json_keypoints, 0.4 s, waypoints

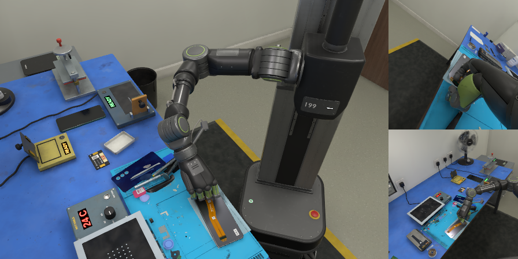R 423 -277 764, -6 17 -98, 74 67 7, 9, tips 19 34 98, 21 67 97, 7 50 70, -12 46 64, -25 44 58. Camera 934 -178 1502, -70 -19 -69, -26 97 -1
{"arm": {"points": [430.0, -297.4, 881.8, 412.0, -287.0, 762.7, 433.2, -267.7, 764.7], "thumb": [18.6, 33.7, 97.8], "index": [21.0, 67.3, 97.2], "middle": [6.6, 50.1, 70.3], "ring": [-11.9, 46.5, 63.6], "little": [-25.4, 44.0, 57.9]}}

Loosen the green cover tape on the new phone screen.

{"arm": {"points": [433.6, -297.3, 882.3, 411.6, -290.5, 763.5, 435.1, -269.0, 764.6], "thumb": [18.6, 32.0, 97.8], "index": [20.5, 69.8, 97.5], "middle": [6.6, 50.2, 69.9], "ring": [-11.9, 46.6, 63.5], "little": [-25.4, 44.1, 58.0]}}
